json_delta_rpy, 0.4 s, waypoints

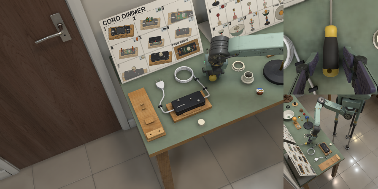R 586 -405 32, 14 -32 -94, -92 -39 0, 50. Base. Camera 437 365 966, 35 -48 -80, -91 -40 -15

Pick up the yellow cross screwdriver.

{"arm": {"position": {"x": -0.1, "y": 0.0, "z": 0.2}, "grip": 0.02}}
